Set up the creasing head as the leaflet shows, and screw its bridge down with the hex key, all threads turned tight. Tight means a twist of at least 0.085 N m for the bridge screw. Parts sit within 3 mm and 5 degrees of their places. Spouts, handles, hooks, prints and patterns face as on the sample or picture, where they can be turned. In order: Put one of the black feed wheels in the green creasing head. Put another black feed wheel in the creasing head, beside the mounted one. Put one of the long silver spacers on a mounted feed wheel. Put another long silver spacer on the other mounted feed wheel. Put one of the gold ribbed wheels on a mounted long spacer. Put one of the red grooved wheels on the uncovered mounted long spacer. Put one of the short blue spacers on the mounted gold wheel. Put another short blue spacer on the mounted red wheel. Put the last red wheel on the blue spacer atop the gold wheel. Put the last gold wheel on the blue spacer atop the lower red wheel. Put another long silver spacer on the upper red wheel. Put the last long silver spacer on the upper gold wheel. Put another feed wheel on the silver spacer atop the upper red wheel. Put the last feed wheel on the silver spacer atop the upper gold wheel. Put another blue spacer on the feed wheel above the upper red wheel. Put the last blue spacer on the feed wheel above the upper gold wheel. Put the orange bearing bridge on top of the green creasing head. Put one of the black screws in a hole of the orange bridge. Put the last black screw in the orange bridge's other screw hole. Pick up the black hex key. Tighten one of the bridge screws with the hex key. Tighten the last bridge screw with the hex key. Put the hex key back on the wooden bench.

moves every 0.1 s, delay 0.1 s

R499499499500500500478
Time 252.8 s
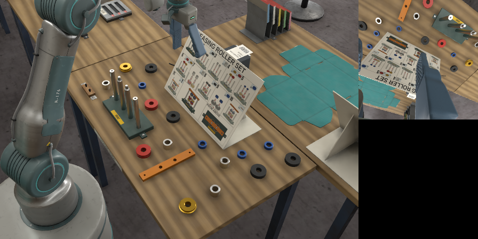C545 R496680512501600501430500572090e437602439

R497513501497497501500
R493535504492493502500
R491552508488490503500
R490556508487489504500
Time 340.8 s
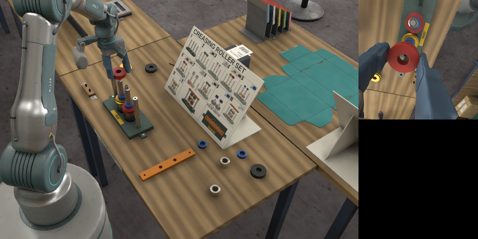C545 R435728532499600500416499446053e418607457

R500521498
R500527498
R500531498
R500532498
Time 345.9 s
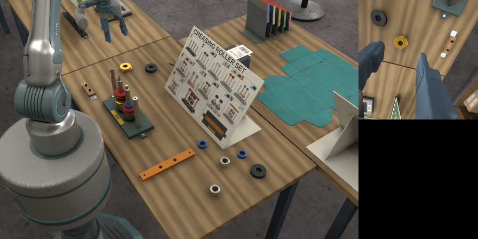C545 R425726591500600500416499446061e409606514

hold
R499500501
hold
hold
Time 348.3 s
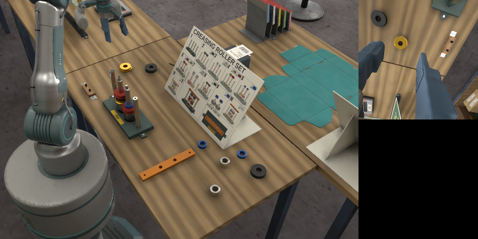C545 R425726590500600500416500446061e407625505

R501520509500514500510
R503541520500529500500
R503552526500535499500
R503550525500535499500
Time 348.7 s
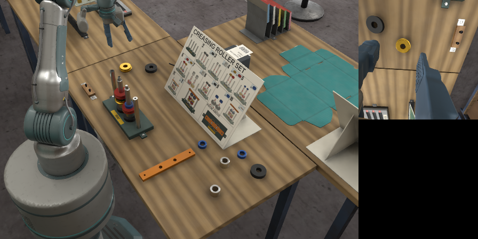C545 R426737597499600499404499471071e408629512

R502549524501535499500
R503548523501535499500
R502541520501535500500
R502531516501532500500
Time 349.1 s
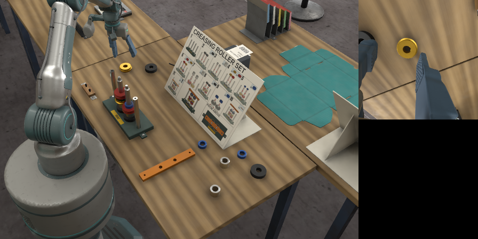C545 R427759607500600499403500523071e411641528

R501516508501520499500
hold
hold
R500498499501500500500
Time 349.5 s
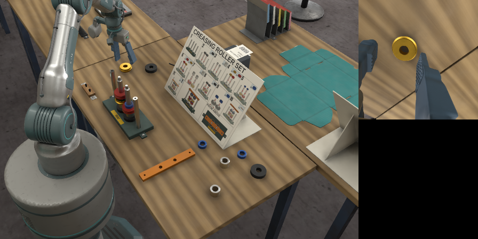C545 R427765611500600499411501546071e412648534

hold
hold
R500499498
hold
R500504498
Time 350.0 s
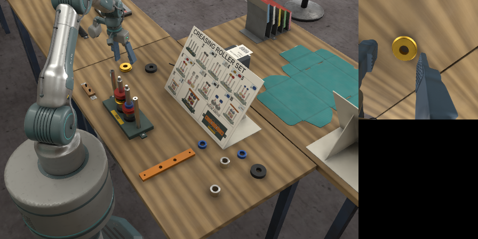C545 R427765611500600500411500546071e412647534

R500513498
R500519497
R500518498
R500514498
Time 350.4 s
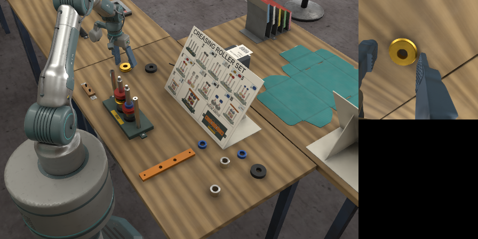C545 R427772611500600500411500546071e412650536

R500509498
R500504498
hold
R500499499500500500475
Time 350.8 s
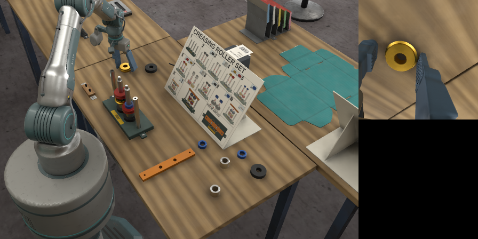C545 R427775610500600500411500546071e412652537

R500499499
hold
hold
hold
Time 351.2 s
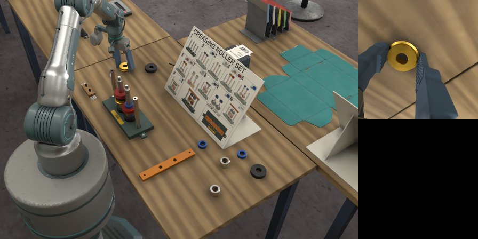C545 R428775610501600499411501546055e412652537

hold
hold
hold
R503479489501508502500
R506457479501518502500
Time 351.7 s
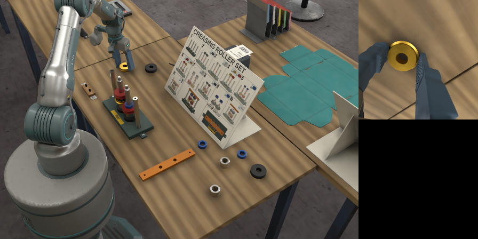C545 R427775610501600499412502547055e412652538

R510444468501526500500
R512447463499530500500
R513449462498532500500
R513450462498533500500
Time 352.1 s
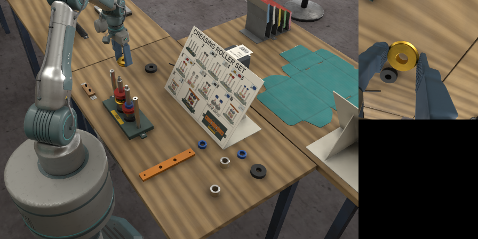C545 R432753596499600500438499578055e413637523

R512451460498533500500
R513453459498533500500
R514457458498534499500
R514462457498534499500
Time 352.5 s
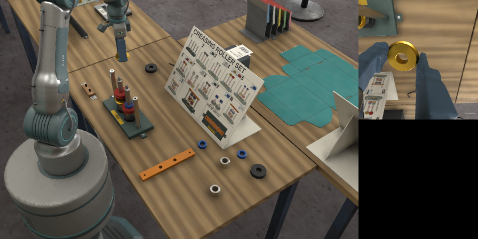C545 R437734580498600499483500598055e412625504

R515469454498533500500
R516475451498533500500
R517483448498533500500
R517490446497533500500
